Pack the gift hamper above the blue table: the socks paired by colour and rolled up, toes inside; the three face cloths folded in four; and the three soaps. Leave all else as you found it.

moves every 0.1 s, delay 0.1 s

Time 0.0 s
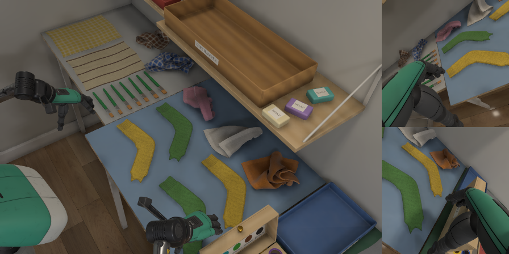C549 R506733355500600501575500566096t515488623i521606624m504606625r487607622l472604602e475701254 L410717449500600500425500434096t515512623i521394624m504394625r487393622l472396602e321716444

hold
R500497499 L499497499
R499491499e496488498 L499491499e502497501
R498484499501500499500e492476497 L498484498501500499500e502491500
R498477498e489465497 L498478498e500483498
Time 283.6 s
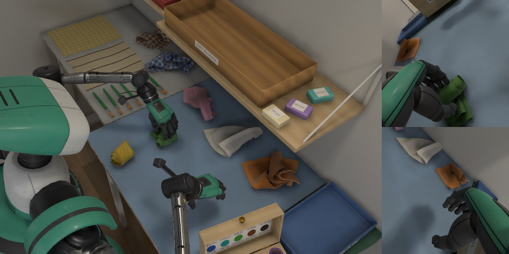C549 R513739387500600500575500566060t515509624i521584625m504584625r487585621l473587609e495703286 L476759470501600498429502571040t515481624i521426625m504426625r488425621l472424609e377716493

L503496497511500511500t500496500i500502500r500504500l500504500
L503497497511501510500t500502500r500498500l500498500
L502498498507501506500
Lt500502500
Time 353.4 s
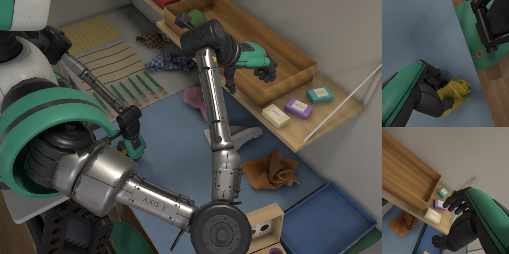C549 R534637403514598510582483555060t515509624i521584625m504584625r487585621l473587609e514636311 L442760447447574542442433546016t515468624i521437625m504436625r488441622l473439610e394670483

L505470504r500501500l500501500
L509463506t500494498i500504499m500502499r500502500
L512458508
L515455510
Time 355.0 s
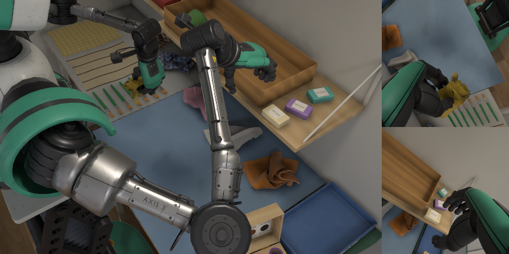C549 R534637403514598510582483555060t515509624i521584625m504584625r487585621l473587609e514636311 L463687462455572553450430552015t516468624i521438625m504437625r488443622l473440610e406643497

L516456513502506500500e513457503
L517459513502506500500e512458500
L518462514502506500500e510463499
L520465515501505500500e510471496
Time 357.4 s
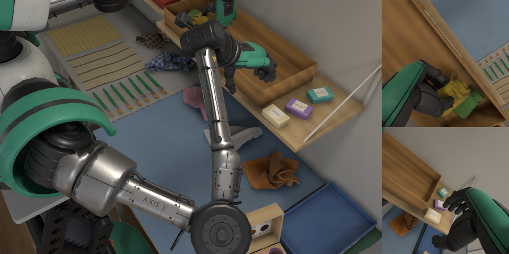C549 R534637403514598510582483555060t515509624i521584625m504584625r487585621l473587609e514636311 L515657499455556569466417545015t516468624i521438625m504437625r488443622l473440610e450613464

L499510501
L498506502
L499503501
hold
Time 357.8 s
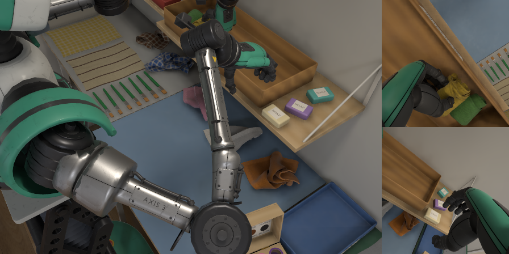C549 R534637403514598510582483555060t515509624i521584625m504584625r487585621l473587609e514636311 L514662499455556570466417544015t516468624i521438625m504437625r488443622l473440610e450616465

hold
hold
hold
hold
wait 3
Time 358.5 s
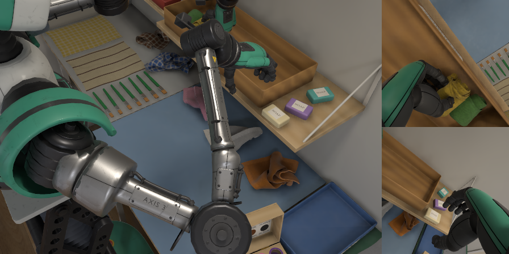C549 R534637403514598510582483555060t515509624i521584625m504584625r487585621l473587609e514636311 L515662499455556570466417544015t516468624i521438625m504437625r488443622l473440610e450616465

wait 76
L500500500502500501500
L500501499503500501500
L500503498505500501500
L500504498507500502500
L501503498506500502500
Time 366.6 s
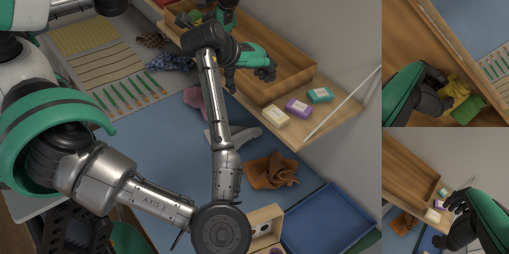C549 R534637403514598510582483555060t515509624i521584625m504584625r487585621l473587609e514636311 L515663499454551573467414540015t516468624i521438625m504437625r488443622l473440610e450617464

L501502497504500501500
L502502496
L503502495
L504502494
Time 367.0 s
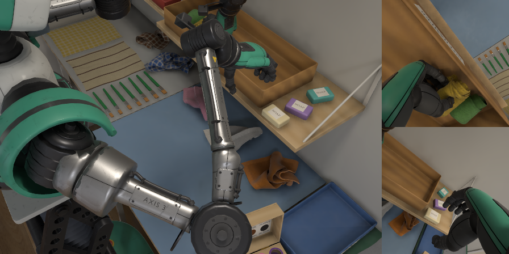C549 R534637403514598510582483555060t515509624i521584625m504584625r487585621l473587609e514636311 L515664498453547575469412535015t516468624i521438625m504437625r488443622l473440610e452618461

L504502493
L504501493
L503500495
L502500497
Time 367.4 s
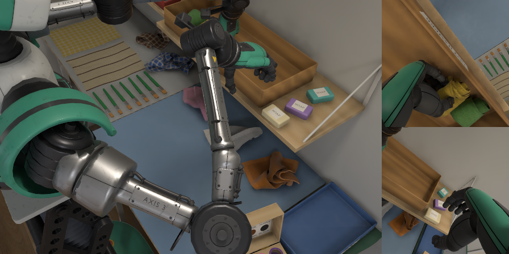C549 R534637403514598510582483555060t515509624i521584625m504584625r487585621l473587609e514636311 L517665495453547575469412535015t516468624i521438625m504437625r488443622l473440610e453618457

hold
hold
hold
hold
hold
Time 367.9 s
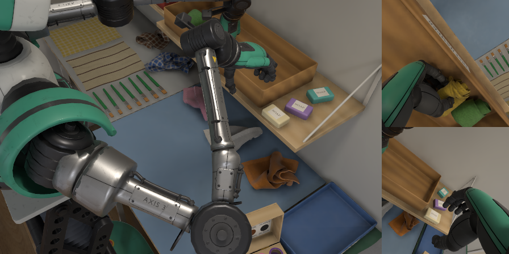C549 R534637403514598510582483555060t515509624i521584625m504584625r487585621l473587609e514636311 L517665495453547575469412535015t516468624i521438625m504437625r488443622l473440610e454619456

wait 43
L500500500499500500500
L500501501497500499500
L500501501495500498500
L499500501495500498500
L499500501495501498500
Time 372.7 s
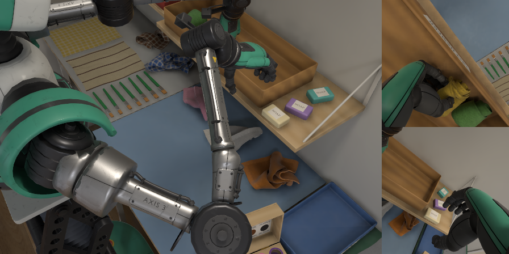C549 R534637403514598510582483555060t515509624i521584625m504584625r487585621l473587609e514636311 L518666495454551573467414540015t516468624i521438625m504437625r488443622l473440610e453618458

L499501501494501498500
L499501501494500498500
L499501501494500498500
L499501501495500497500
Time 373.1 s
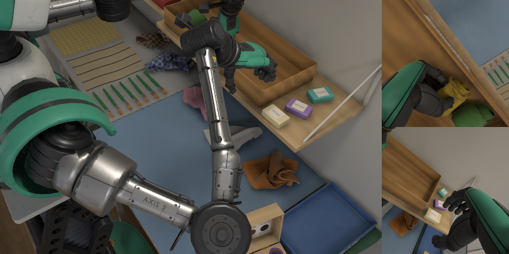C549 R534637403514598510582483555060t515509624i521584625m504584625r487585621l473587609e514636311 L517666495456558568465419547015t516467624i521438625m504437625r488443622l473440610e451618462

L499501502495500497500t500495499
L499501502494500497500
L499501501494500498500
L499501501495500498500
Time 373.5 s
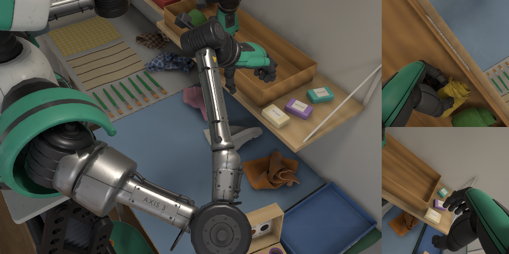C549 R534637403514598510582483555060t515509624i521584625m504584625r487585621l473587609e514636311 L517667496459565564462424552015t516468624i521438625m504437625r488443622l473440610e449618466

L499501501495500497500
L499501501495500497500
L499502501495500497500
L499503500496500497500
